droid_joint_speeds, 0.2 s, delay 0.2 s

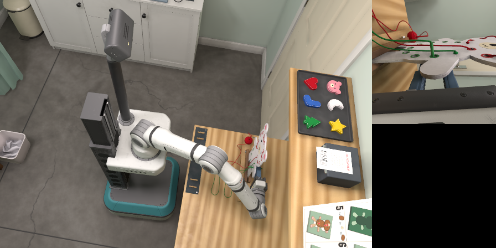R joints 27 58 78 65 99 130, 644 -71 160, 5 98 -17, 1 17 98, 27. Torso joints 474. Base. Camera 239 -630 1615, 1 47 -89, 99 11 7

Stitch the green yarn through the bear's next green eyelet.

[-0.01, 0.00, 0.00, 0.00, -0.02, -0.01, 0.80, 0.000, 0.000, 0.000, 0.00]
